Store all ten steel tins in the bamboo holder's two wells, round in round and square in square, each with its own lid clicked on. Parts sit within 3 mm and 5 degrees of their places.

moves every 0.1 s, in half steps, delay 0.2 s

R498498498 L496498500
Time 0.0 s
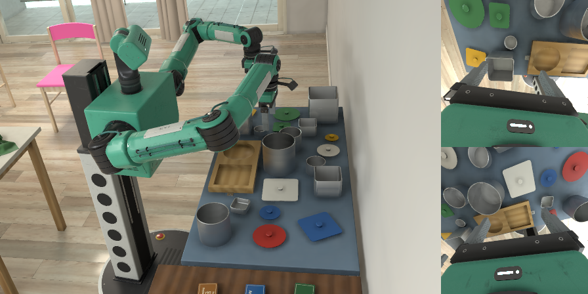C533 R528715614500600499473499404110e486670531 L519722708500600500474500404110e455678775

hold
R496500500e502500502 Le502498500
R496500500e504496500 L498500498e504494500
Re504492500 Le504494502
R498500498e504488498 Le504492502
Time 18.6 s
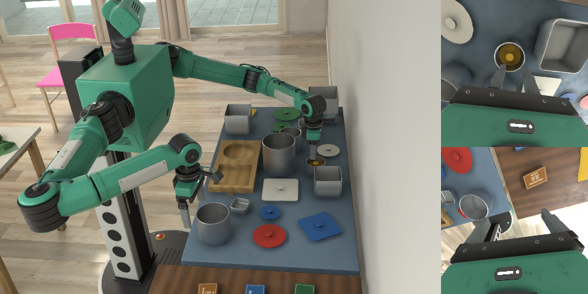C533 R465723506500600500473500404110e383671461 L567760625500600501482501402037e518712703

L428500420
L428518420498500500500
L430526422
L430532422e493524442
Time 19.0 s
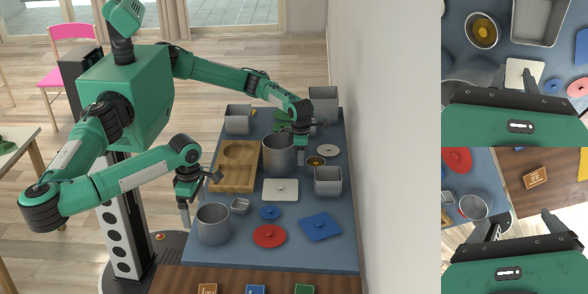C533 R465723506500600500473500404110e383671461 L552759607500600501482501402037e519716693

L432534422e493522438
L432534422e487526435
L430534424e483528433
L430532424e481524431
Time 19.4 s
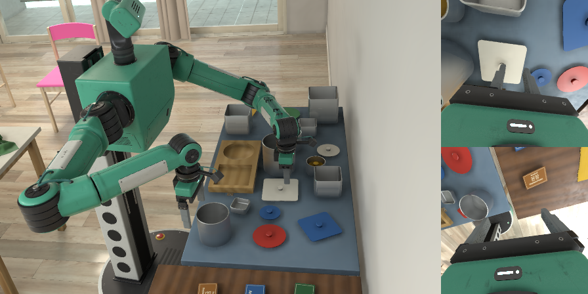C533 R465723506500600500473500404110e383671461 L538767590500600500482500402037e517721680

L435530429e479522433
L449524443e483516447
L466516462
L483506483
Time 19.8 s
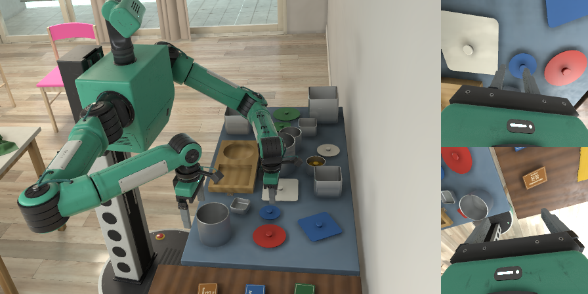C533 R465723506500600500473500404110e384671461 L524774574500600501482501402037e513726666

hold
hold
hold
L498498502
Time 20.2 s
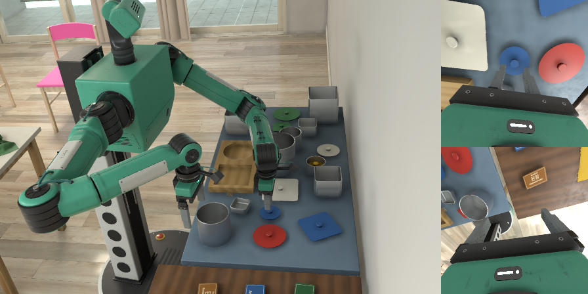C533 R465723506500600500473500404110e384671461 L522775572500600500482500402037e512726664

L500510502
L502532502
L502542502
L500536502
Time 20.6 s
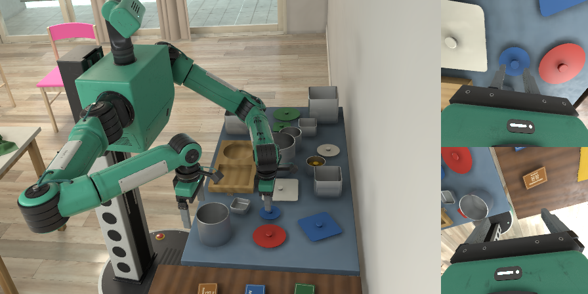C533 R465723506500600500473500404110e384671461 L522778572500600500482500402037e511728664

L500520502498500500500
L498508502
hold
hold
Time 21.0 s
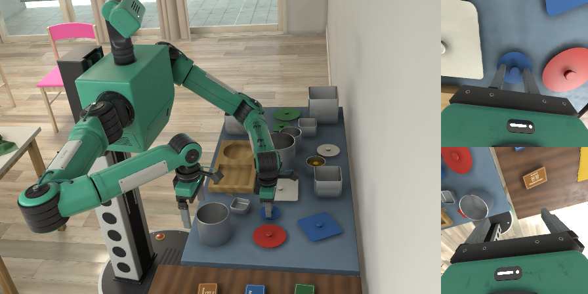C533 R465723506500600500473500404110e384671461 L522783572500600500482500402037e510730664

L498502502500500500463
hold
hold
hold
L500498502
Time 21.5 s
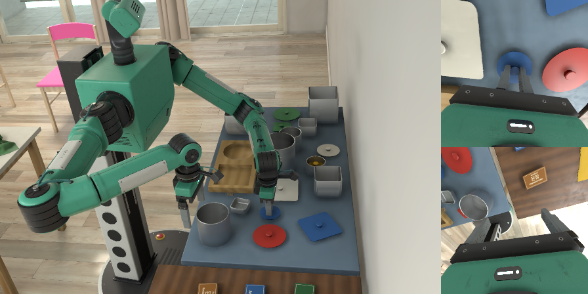C533 R465723506500600500473500404110e384671461 L522783572500600500482500402018e510730664

L502478504
L505454510
L519430523
L534420540
L551426555e530460542
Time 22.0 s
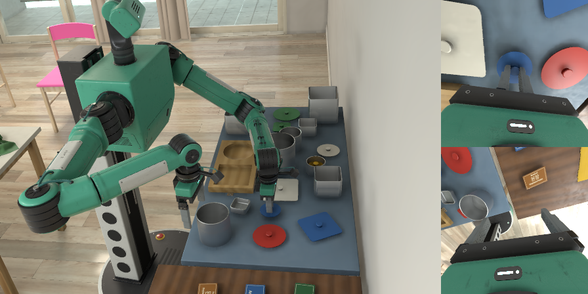C533 R465723506500600500473500404110e384671461 L524777573500600500482500402018e512727666

L565440567e529460552
L570454576e521468557
L574466578e515472557
L576474578e513474555
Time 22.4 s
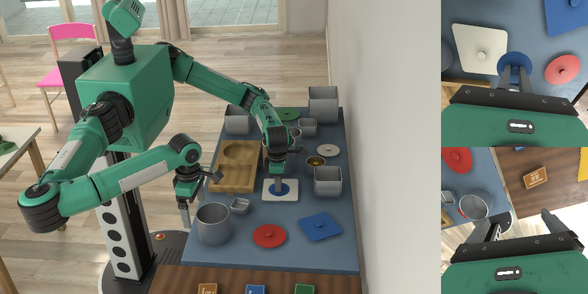C533 R465723506500600500473500404110e384671461 L536762585500600500482500402018e518719677

L578480580e509476555
L578486582e505480550
L578488580e506476546
L578494582
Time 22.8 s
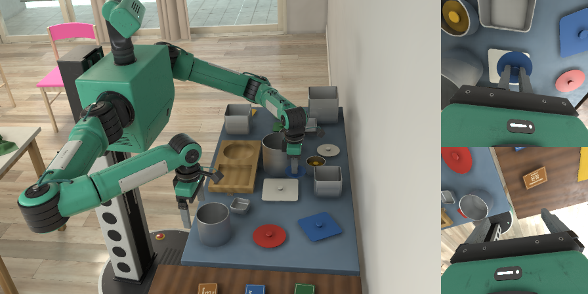C533 R465723506500600500473500404110e383671461 L553757602500600499482499402018e520714690

L578498580
L576506580
L570516574
L551526553500500498500
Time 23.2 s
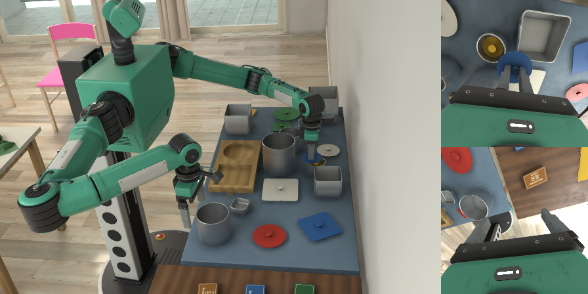C533 R465723506500600500473500404110e383671461 L570757619499600499482499402018e520710699

L528530531
L509520514
hold
hold
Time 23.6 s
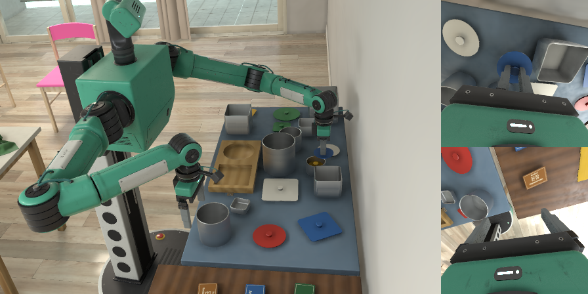C533 R465723506500600500473500404110e383671461 L580763629500600499482499402018e520711701

hold
L480500503
L462504506
L462512508
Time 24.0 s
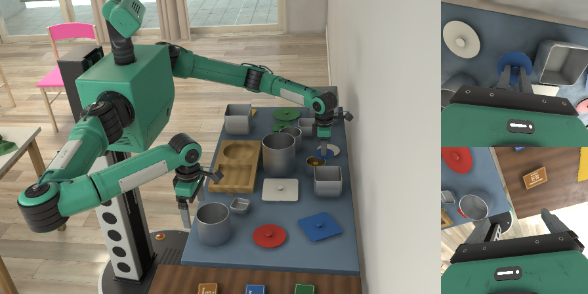C533 R465723506500600500473500404110e383671461 L579763630500600500482500402018e519711702

L470520508
L482524503
L494522502
L500518502
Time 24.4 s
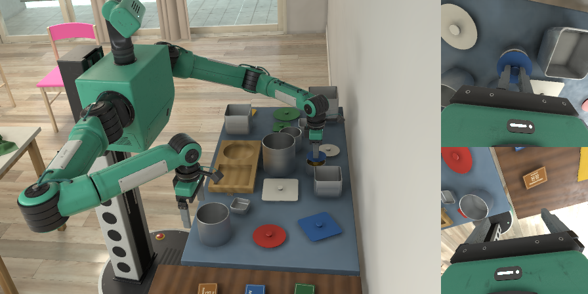C533 R465723506500600500473500404110e383671461 L572767631500600500482500402018e517714706

L498516502
L498514502
L498514502e502500494
hold
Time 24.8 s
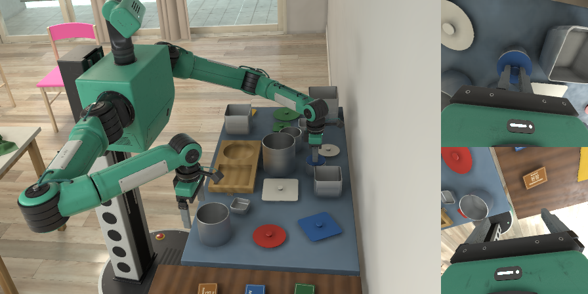C533 R465723506500600500473500404110e383671461 L572771631500600500482500402018e516716705

hold
hold
hold
L498520502
L500532502
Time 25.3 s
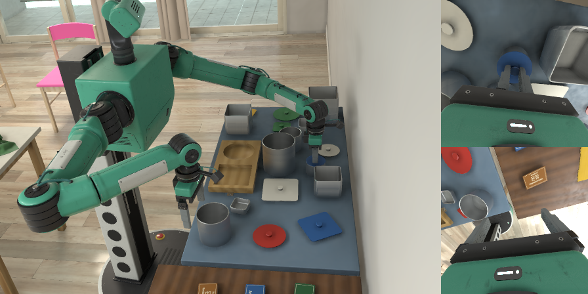C533 R465723506500600500473500404110e383671461 L572771631500600500482500402018e516715705

L498542502
L500548502
L500550502
hold
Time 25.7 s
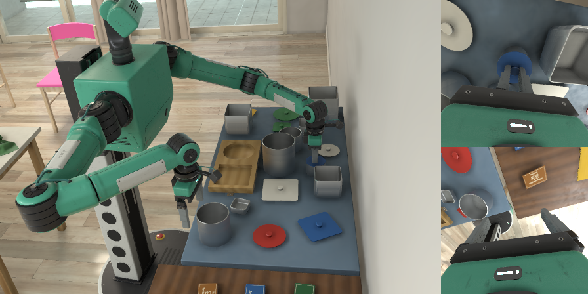C533 R464723506500600500473500404110e384670461 L572772631501600500482500402018e516716705

hold
L500530502
L500506504
L498466504
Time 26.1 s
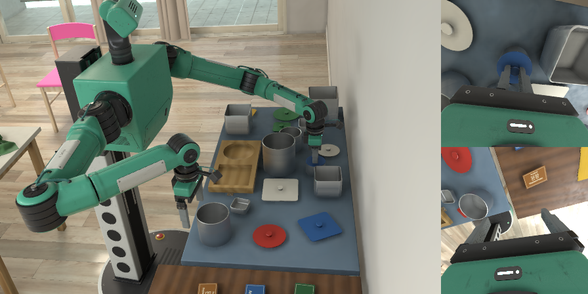C533 R464723506500600500473500404110e384671461 L572772631501600500482500402018e516716704

L496422508
L491392512e515454517
L489388519
L491394526
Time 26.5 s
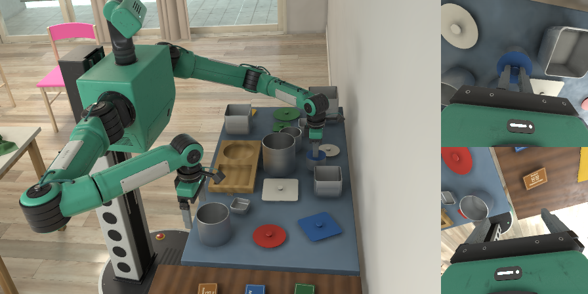C533 R465723506500600500473500404110e383671461 L572759632500600499482500402018e518711708

L490402534
L486412547
L481424563e493454554
L472450581e480452577
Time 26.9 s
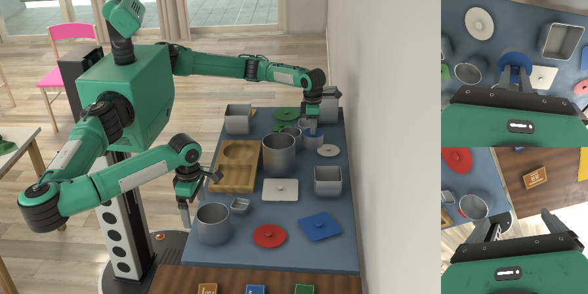C533 R465723506500600500473500404110e383671461 L570737639500600499482499402018e519702715

L467476594e466472584
L467502598e456488584
L471520595500500500500e450498578
L474540585e451506566
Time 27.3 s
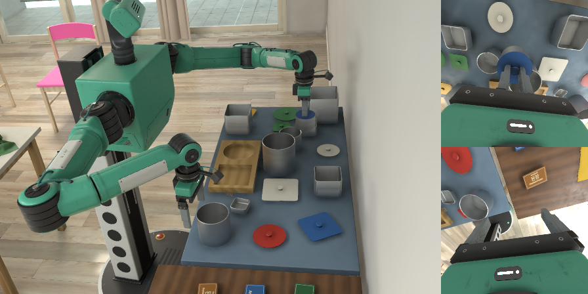C533 R465723506500600500473500404110e383671461 L564731658501600499482499402018e511695733

L476554571e453508556
L484552543
L493540520
L498522506
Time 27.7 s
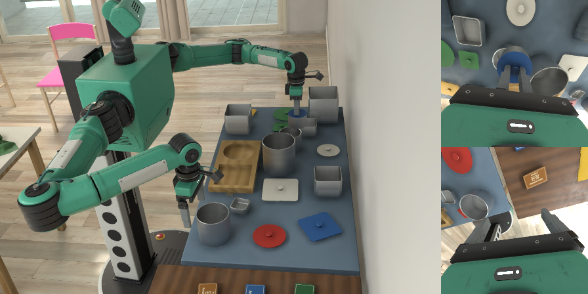C533 R465723506500600500473500404110e383671461 L559741672501600499482499402018e501697745

hold
hold
L498498500
L498498500
hold
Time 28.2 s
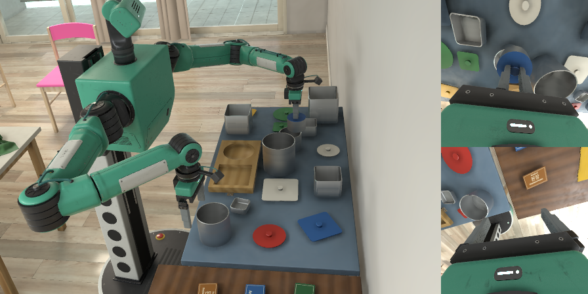C533 R465723506500600500473500404110e383671461 L559745673501600499482499402018e501698746

L498498498
hold
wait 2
L483502511
L471506523
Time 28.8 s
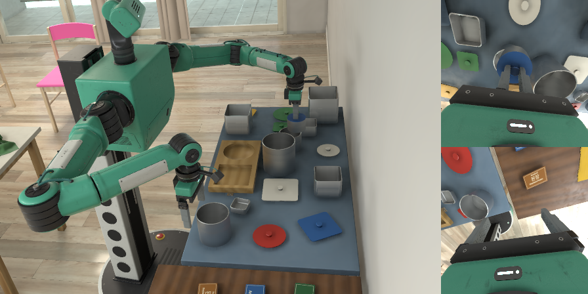C533 R465723506500600500473500404110e383671461 L559745673501600499482499402018e501698746

L469516526
L475526523
L485534513
L494534504
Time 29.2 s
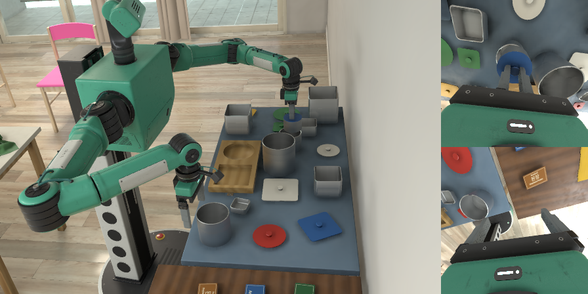C533 R465723506500600500473500404110e383671461 L554748677501600499482499402018e496697751

L498534500
L498534500
L498534500
L498536500
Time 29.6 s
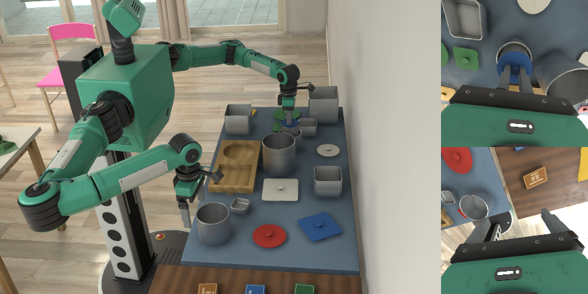C533 R465723506500600500473500404110e383671461 L553756678501600500482500402018e495700751

L498544500
L498550500
L500540500
L498524502
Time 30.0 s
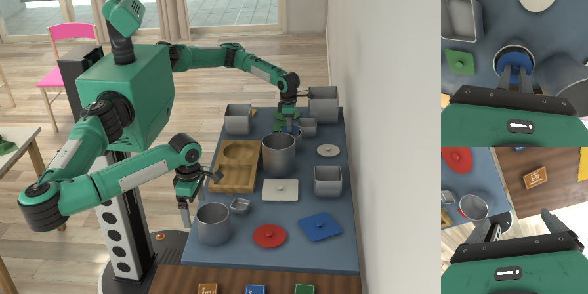C533 R465723506500600500473500404110e383671461 L553765678500600499482500402018e494704750

L498508502
hold
hold
hold
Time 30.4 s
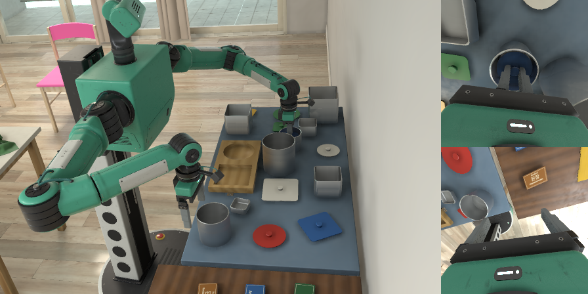C533 R465723506500600500473500404110e383671461 L553770678501600499482500402018e494705750

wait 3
R489498485500504498500 L500498500500500500519
R480498465500508498500
R467500442500514500500
R458500426500516500500 L496494500
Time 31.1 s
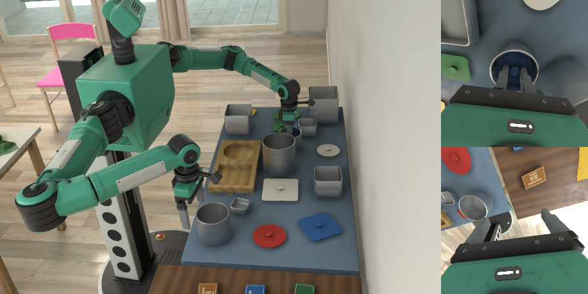C533 R463723502501600500470500404110e379671461 L553770678501600500482500402037e494705750

R454500416500518500500 L498476500
R452498414500520500500e431516521 L504454500e510480500
R452498414500520500500e439518523 L522438495
R454498414500520500500 L541436486
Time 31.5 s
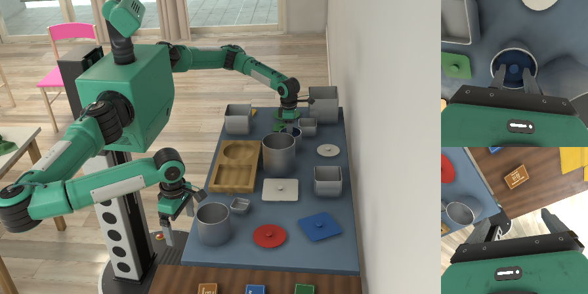C533 R454723485500600500458500409110e362674466 L553765678501600499482500402037e495703750

R454500416500518500500 L565464477
R458500422500518500500 L586500470
R467498440498514502500 L594530467
R478498461498510502500 L592548469
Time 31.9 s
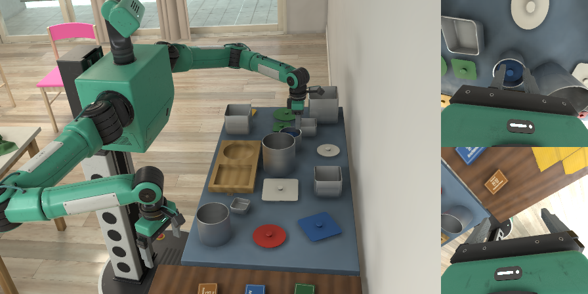C533 R444723466501600501445501416110e351676470 L567758673500600499482499402037e503702741

R487498481 L588558470
R494498496 L582558472502500498500
L561550479
L537540488
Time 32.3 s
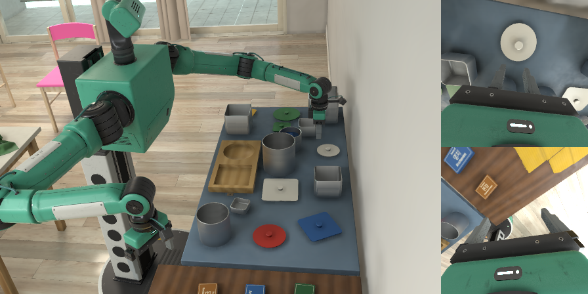C533 R441723461500600500442500419110e349676472 L586769666499600500482500402037e513708723

L516522497
hold
hold
hold
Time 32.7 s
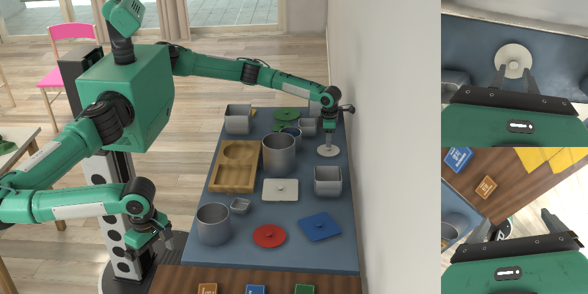C533 R441723460500600500442500419110e349676472 L591775664500600500482500402037e515709717

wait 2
L500500502
R500498504
hold
R500498502
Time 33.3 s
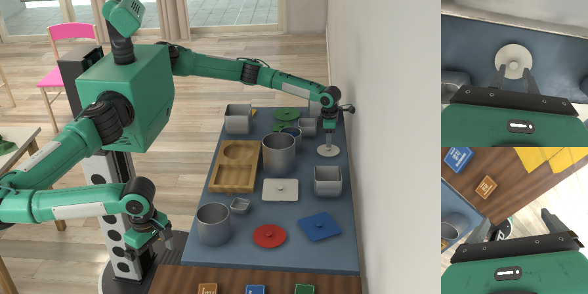C533 R442723461500600500442500419110e349676471 L591775664500600500482500402037e515710717

hold
hold
L498520504
L496540506
L496540506
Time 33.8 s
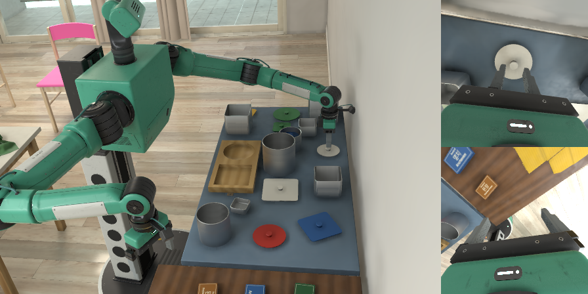C533 R442723461500600500442500419110e349676471 L591776665500600500482500402037e515710716

L498526504
L498514502
hold
hold
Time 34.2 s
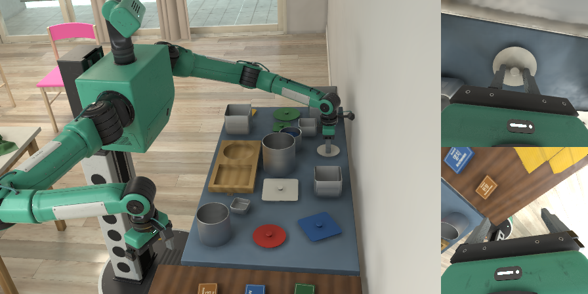C533 R442723461500600500442500419110e349676471 L591783665500600500482500402037e514713715

hold
L500500502500500502463
Le504494494
hold
hold
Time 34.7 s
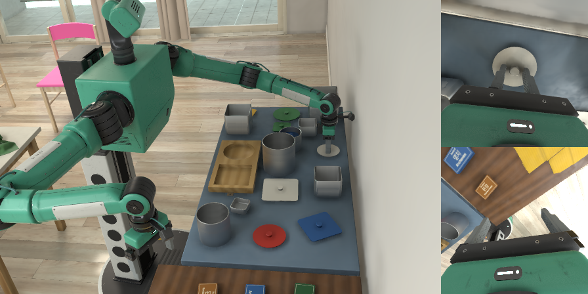C533 R442724461500600500442500419110e349676471 L591783665499600500482500402019e514712715

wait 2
L498490502
L496472504
L494444504
L488420505
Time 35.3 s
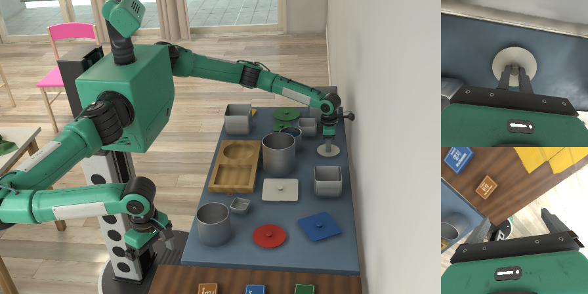C533 R442724461500600500442500419110e349676471 L591782665499600500482500402018e514711716

L475408511
L459412518
L439426525e477470563
L422448532
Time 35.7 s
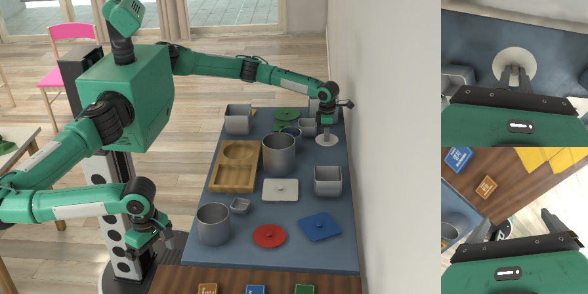C533 R442724461500600500442500419110e349676471 L587765667500600500482500402018e513705725

L412468536
L410482538
L422494532
L443508521500500500500
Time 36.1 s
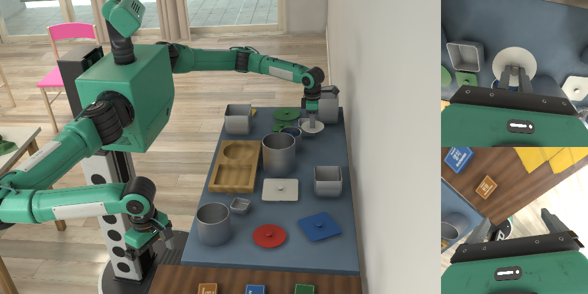C533 R442723461500600500442500419110e349676471 L571755673500600500482501402018e504701741

L467512510
L488506505
hold
hold
